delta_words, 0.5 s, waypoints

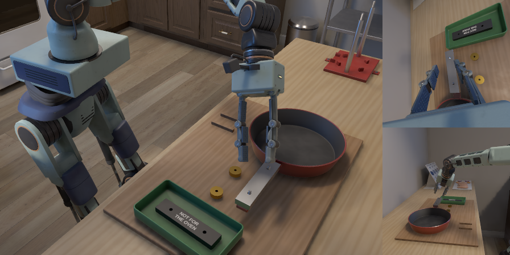R 140 501 590, -2 76 -65, -82 36 45, 47. Camera 642, 1 60 80, 100 -1 0

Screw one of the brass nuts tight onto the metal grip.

R left 30 up 15 away 10 tipnear 7 ccw 4 tipright 16 close 1
